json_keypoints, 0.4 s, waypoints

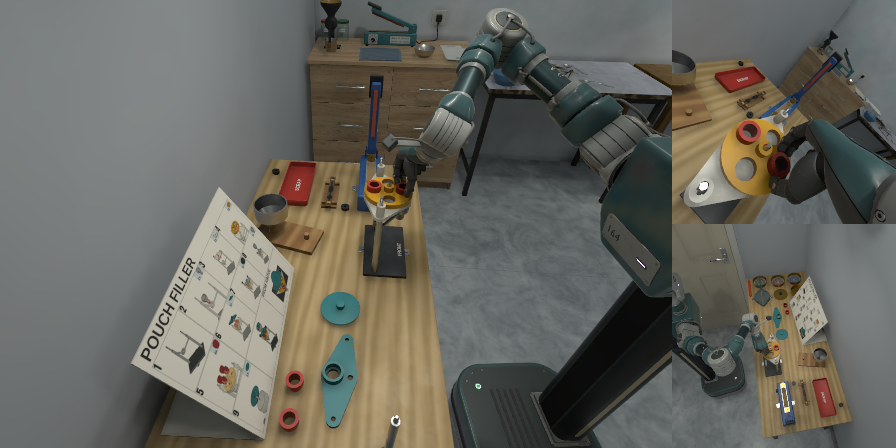R 450 -267 228, 3 -1 -100, 14 -99 2, 37, tips 15 21 124, 24 72 125, 6 73 125, -10 41 61, -22 41 54. Base. Camera 639 461 734, -3 -76 -65, -100 3 0
{"arm": {"points": [445.6, -265.7, 347.5, 445.5, -239.3, 227.0, 453.6, -295.6, 228.1], "thumb": [15.5, 20.7, 124.3], "index": [23.7, 72.3, 125.2], "middle": [6.4, 72.8, 124.8], "ring": [-10.0, 40.7, 60.7], "little": [-21.7, 40.5, 54.3]}, "base": [0.0, 0.0, 0.000]}

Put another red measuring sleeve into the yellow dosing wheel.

{"arm": {"points": [445.1, -265.3, 355.3, 445.0, -238.6, 234.8, 453.2, -295.6, 235.9], "thumb": [15.6, 20.4, 124.4], "index": [23.7, 73.0, 125.2], "middle": [6.4, 72.0, 124.8], "ring": [-10.0, 41.0, 63.4], "little": [-21.1, 39.2, 59.3]}}
